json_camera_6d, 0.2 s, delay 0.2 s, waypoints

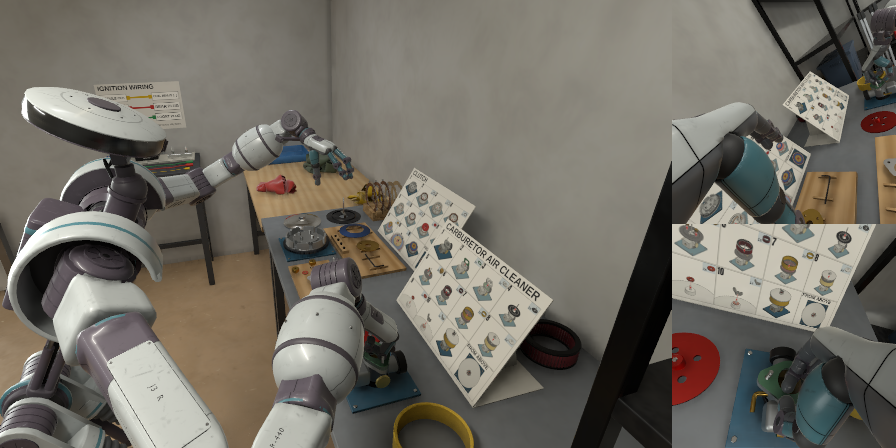R 70 306 960, -21 81 55, 98 21 5, 0, tips 23 44 134, 28 69 135, 8 54 80. L -16 -163 1453, 29 94 20, -73 8 67, 119, tips 21 14 152, 30 -130 154, 6 -130 154. Base. Camera 774, -1 -90 -43
{"right": {"position": [0.070, 0.306, 0.960], "rotation": [0.073, -0.544, 0.836, 0.976, 0.212, 0.052], "gripper": 0.000, "thumb": [0.023, 0.044, 0.134], "index": [0.028, 0.069, 0.135], "middle": [0.008, 0.054, 0.080]}, "left": {"position": [-0.016, -0.163, 1.453], "rotation": [-0.615, 0.343, -0.710, -0.733, 0.081, 0.675], "gripper": 0.119, "thumb": [0.021, 0.014, 0.152], "index": [0.030, -0.130, 0.154], "middle": [0.006, -0.130, 0.154]}, "base": [0.000, 0.000, 0.000]}

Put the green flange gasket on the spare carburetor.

{"right": {"position": [0.070, 0.309, 0.959], "rotation": [0.094, -0.551, 0.829, 0.973, 0.227, 0.041], "gripper": 0.004, "thumb": [0.023, 0.040, 0.134], "index": [0.028, 0.074, 0.135], "middle": [0.008, 0.054, 0.079]}, "left": {"position": [-0.015, -0.163, 1.452], "rotation": [-0.615, 0.343, -0.710, -0.734, 0.080, 0.675], "gripper": 0.119, "thumb": [0.021, 0.014, 0.152], "index": [0.030, -0.130, 0.154], "middle": [0.006, -0.130, 0.154]}, "base": [0.000, 0.000, 0.000]}
